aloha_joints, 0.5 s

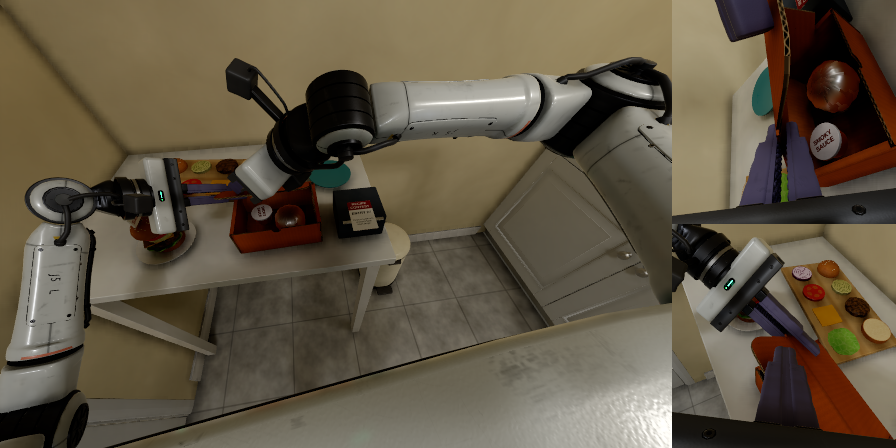R joints 92 28 -87 117 -121 55 47, 480 85 1079, 48 60 -64, 79 -62 1, 0. L joints 26 24 -8 104 -111 77 -91, 557 115 995, 45 -74 -50, -70 6 -71, 7. Torso joints 389. Base. Head -13 52. Camera 143 -17 1352, 61 -14 -78, -22 -97 0
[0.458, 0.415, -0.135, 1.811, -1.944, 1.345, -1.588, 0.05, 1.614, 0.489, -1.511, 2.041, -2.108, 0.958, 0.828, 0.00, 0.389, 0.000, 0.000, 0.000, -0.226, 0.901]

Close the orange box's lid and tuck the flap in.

[0.454, 0.413, -0.137, 1.806, -1.945, 1.337, -1.588, 0.00, 1.488, 0.459, -1.596, 2.056, -2.325, 0.925, 0.923, 0.00, 0.391, 0.000, 0.000, -0.001, -0.224, 0.902]
